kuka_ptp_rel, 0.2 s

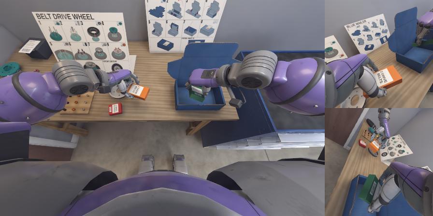R joints 52 69 -61 136 56 -49 -3, 344 -137 143, 21 -4 -98, 41 91 5, 45, tips 15 -3 125, 16 67 125, 6 45 62, -11 43 56. L joints 34 64 -44 135 45 -53 49, 349 122 135, -6 -31 -95, -94 34 -5, 32, tips 16 -16 124, 16 -80 125, 6 -45 63, -10 -43 56. Torso joints 525. Base. Head 0 66. Camera 81 -1 537, 41 0 -91, 0 -100 0

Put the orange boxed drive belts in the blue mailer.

R: PTP_REL {A1 -0.04, A2 0.22, A3 0.00, A4 -0.15, A5 0.28, A6 0.32, A7 -0.30}
R: GRIP(29.8)
L: PTP_REL {A1 0.18, A2 -0.34, A3 -0.09, A4 -0.02, A5 -0.13, A6 -0.38, A7 0.05}
L: GRIP(16.5)
SET_base({forward -2.4, left -34.4, turn_left 0.11})
